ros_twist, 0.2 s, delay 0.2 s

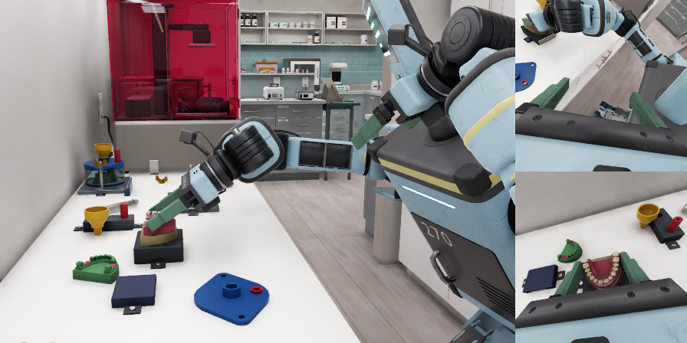R 697 -70 71, 82 -10 -57, -12 -99 0, 68. L 348 119 241, 15 -77 -62, -92 -34 19, 110. Base. Camera 750 818 334, -26 -94 -20, -96 27 0

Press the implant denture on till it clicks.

right_twist: {linear: {x: 0.000, y: 0.000, z: 0.000}, angular: {x: -0.01, y: -0.02, z: 0.00}}
right_gripper: {position: 0.083}
left_twist: {linear: {x: 0.000, y: 0.000, z: 0.000}, angular: {x: 0.00, y: 0.00, z: 0.00}}
left_gripper: {position: 0.110}
cmd_vel: {linear: {x: 0.000, y: 0.000}, angular: {z: 0.00}}
